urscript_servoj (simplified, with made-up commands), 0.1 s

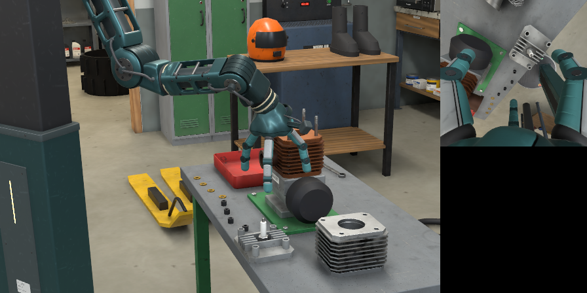R joints 86 20 78 33 -71 129, 176 -457 167, 4 -1 -100, -79 61 -4, 144, tips 0 -81 153, 69 40 152, -69 40 153. Torso joints 828. Base. Camera -1030 -1163 664, 78 55 -30, 57 -82 -3
servoj([1.4961, 0.3456, 1.3635, 0.5693, -1.2330, 2.2480])
rq_move(7)
set_thumb([0.000, -0.081, 0.153])
set_index([0.069, 0.040, 0.152])
set_middle([-0.069, 0.040, 0.153])
set_torso([0.828])
set_base([0.000, 0.000, 0.0000])

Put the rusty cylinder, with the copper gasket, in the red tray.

servoj([1.4725, 0.3467, 1.4239, 0.5602, -1.2763, 2.2969])
rq_move(8)
set_thumb([0.000, -0.079, 0.153])
set_index([0.069, 0.040, 0.153])
set_middle([-0.070, 0.040, 0.153])
set_base([0.000, 0.000, -0.0001])
